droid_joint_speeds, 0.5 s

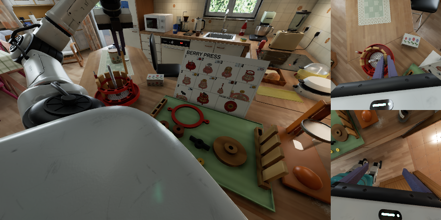R joints -12 130 47 106 137 -102 43, 330 -280 347, 0 0 -100, 0 -100 0, 128. L joints 71 104 -37 93 -106 115 61, 251 691 290, 6 37 -93, 99 -16 0, 11. Torso joints 400. Base. Head 58 44. Camera 114 70 473, 38 61 -69, 85 -53 0

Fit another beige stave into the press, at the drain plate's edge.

[0.00, 0.01, 0.00, -0.02, 0.01, -0.01, 0.00, 0.00, -0.25, 0.30, -0.28, 0.17, 0.28, -0.52, 0.16, 1.00, -0.005, 0.000, 0.000, 0.000, 0.00, 0.00]
